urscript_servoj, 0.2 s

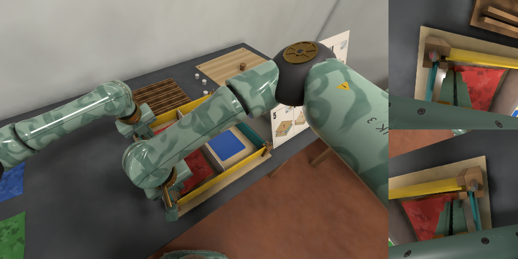R joints 102 -11 -117 103 112 -92 111, 329 44 35, 13 -20 -97, -50 83 -24, 2. L joints 64 40 -66 101 93 -94 -66, 514 157 35, 14 -22 -96, 50 -82 26, 2. Torso joints 289. Base. Head 0 52. Camera 161 0 517, 62 0 -79, 0 -100 0
servoj([1.7826, -0.1859, -2.0339, 1.8047, 1.9464, -1.6043, 1.9385]) # right
rq_move(249) # right
servoj([1.1169, 0.6969, -1.1563, 1.7543, 1.6282, -1.6449, -1.1559]) # left
rq_move(249) # left
set_torso([0.289])
set_base([0.000, 0.000, 0.0000])
set_head([-0.0010, 0.9060])

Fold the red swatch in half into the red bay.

servoj([1.7852, -0.1926, -2.0348, 1.7959, 1.9588, -1.6106, 1.9351]) # right
rq_move(219) # right
servoj([1.1163, 0.6959, -1.1560, 1.7510, 1.6279, -1.6437, -1.1588]) # left
rq_move(219) # left
set_base([0.000, 0.000, -0.0005])
